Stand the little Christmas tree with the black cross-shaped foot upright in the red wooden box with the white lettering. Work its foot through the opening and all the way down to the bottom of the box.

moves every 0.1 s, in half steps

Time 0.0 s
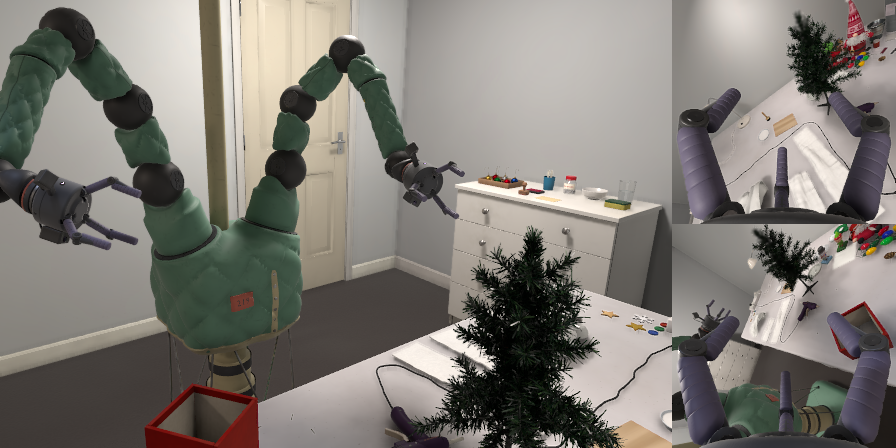C515 R416558456595529489481526405102e367478523 L564559528533514407406503467102e508480622

R500496502500500500460 L500498502
R508496501500500500460
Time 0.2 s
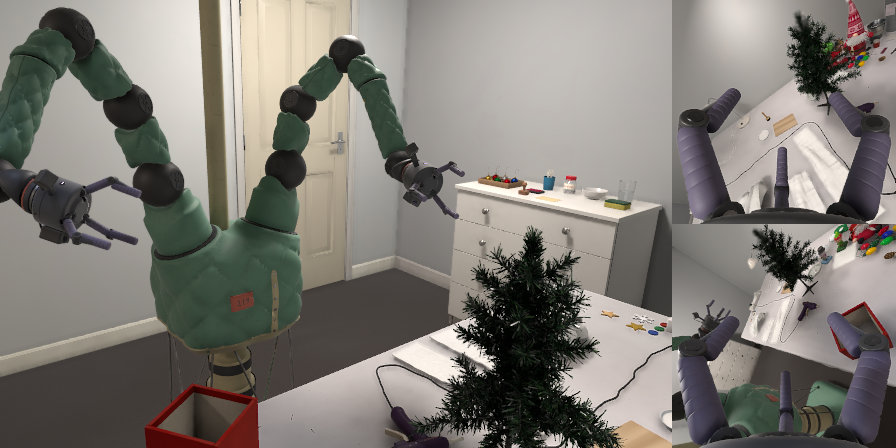C515 R416558456595529489481526405102e367478523 L564559528533514407406503467102e508480622

R522494500500502500460
R548490500502504502460 L498496502
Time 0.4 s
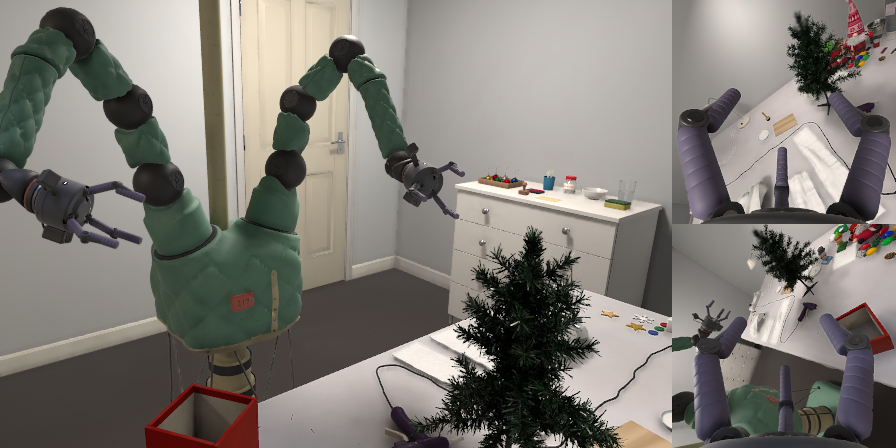C515 R418558455595529489481527406080e367478523 L564559528533514407406503467102e508480622

R578484498502506502460
R604478496504508504476
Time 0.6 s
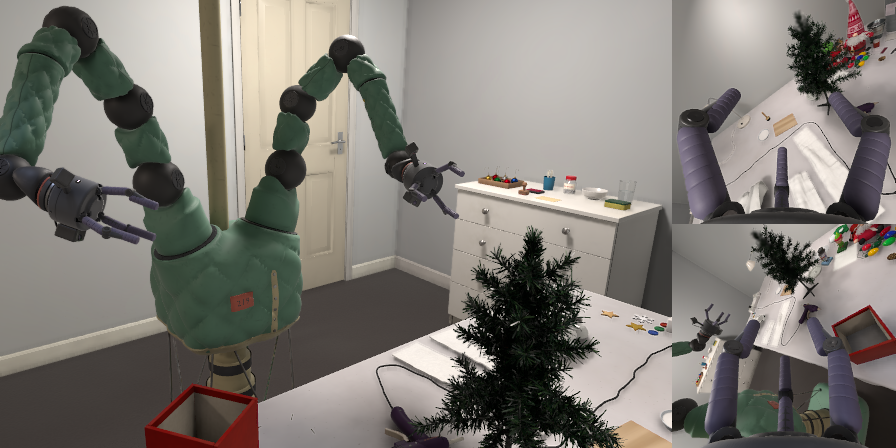C515 R425557455595530487479527406062e368477524 L564559528533514407406503467102e508480622

R624474494506512504500
R636472493506514506500
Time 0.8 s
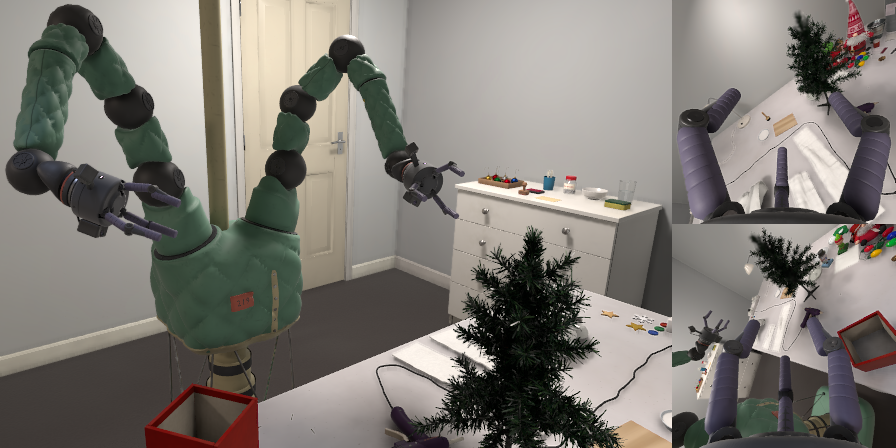C515 R435555454594531485476529407062e369476525 L564559528533514407406503467102e508480622

R642472493508516505500
R644472493508518505500
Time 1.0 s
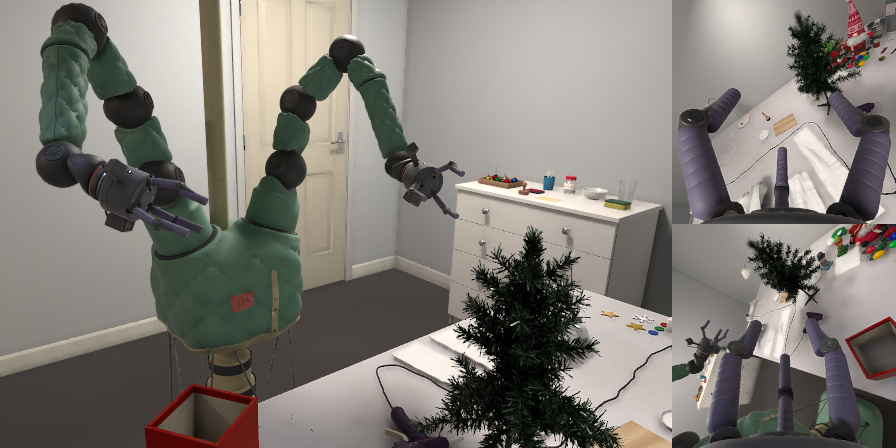C515 R446553453592533482471530409050e371475527 L564559528533514407406503467102e508480622

R644474493510518505500
R644472493511520507500
